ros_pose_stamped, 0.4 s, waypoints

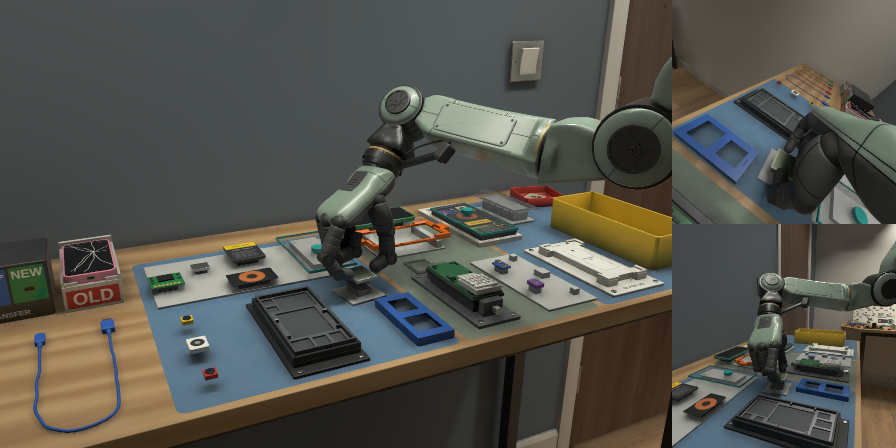R 72 553 29, -9 -14 -99, -84 54 0, 16, tips 23 31 129, 23 80 131, 8 52 83, -13 48 74. Base. Camera -693 214 408, 85 42 -33, 44 -90 -1
pose: {position: {x: 0.0723, y: 0.5530, z: 0.0294}, orientation: {x: 0.480, y: -0.873, z: 0.040, w: 0.075}}
gripper: {position: 0.0162}
thumb: {thumb_x: 0.0227, thumb_y: 0.0307, thumb_z: 0.1291}
index: {index_x: 0.0230, index_y: 0.0800, index_z: 0.1308}
middle: {middle_x: 0.0080, middle_y: 0.0520, middle_z: 0.0832}
ring: {ring_x: -0.0133, ring_y: 0.0485, ring_z: 0.0741}
base: {forward: 0.0000, left: 0.0000, turn_left: 0.000}

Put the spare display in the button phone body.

pose: {position: {x: 0.1030, y: 0.4994, z: 0.0537}, orientation: {x: 0.480, y: -0.873, z: 0.040, w: 0.076}}
gripper: {position: 0.0014}
thumb: {thumb_x: 0.0226, thumb_y: 0.0386, thumb_z: 0.1259}
index: {index_x: 0.0250, index_y: 0.0711, index_z: 0.1277}
middle: {middle_x: 0.0081, middle_y: 0.0518, middle_z: 0.0781}
ring: {ring_x: -0.0133, ring_y: 0.0493, ring_z: 0.0702}
base: {forward: 0.0004, left: 0.0000, turn_left: 0.000}
